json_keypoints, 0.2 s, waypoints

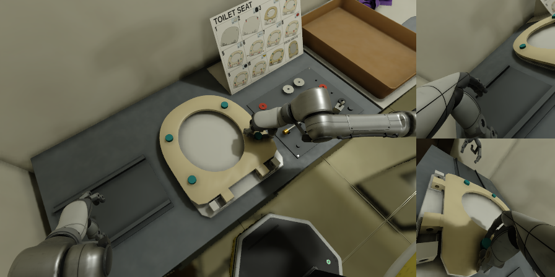R 501 -94 35, 7 2 -100, 65 76 6, 14, tips 16 30 121, 18 71 123, 7 48 68, -11 46 60. L 534 456 102, 0 -1 -100, -98 18 0, 83, tips 10 -1 134, 25 -101 135, 7 -101 136, -11 -43 71. Base. Camera 295 226 711, 40 -22 -89, -56 -83 -4
{"right": {"points": [492.4, -96.3, 154.5, 489.6, -106.8, 33.8, 511.6, -81.1, 35.8], "thumb": [16.4, 29.6, 120.8], "index": [18.2, 70.9, 123.2], "middle": [7.2, 48.4, 67.8], "ring": [-11.2, 46.4, 60.3]}, "left": {"points": [534.6, 456.3, 222.5, 483.7, 465.0, 102.5, 585.2, 446.2, 102.5], "thumb": [10.5, -1.3, 134.1], "index": [25.2, -100.7, 135.5], "middle": [6.8, -100.8, 135.7], "ring": [-10.7, -43.5, 71.0]}, "base": [0.0, 0.0, 0.000]}

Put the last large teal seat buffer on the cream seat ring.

{"right": {"points": [491.7, -97.2, 153.4, 486.8, -109.9, 32.6, 512.6, -79.9, 34.9], "thumb": [15.9, 24.6, 121.8], "index": [17.7, 75.0, 123.2], "middle": [7.1, 48.4, 67.7], "ring": [-11.2, 46.4, 60.2]}, "left": {"points": [534.3, 456.0, 222.7, 483.2, 464.3, 102.5, 586.1, 445.9, 102.9], "thumb": [10.4, -1.0, 133.1], "index": [26.2, -101.5, 135.4], "middle": [6.8, -100.9, 135.7], "ring": [-10.7, -43.7, 70.6]}, "base": [0.4, 0.4, -0.001]}
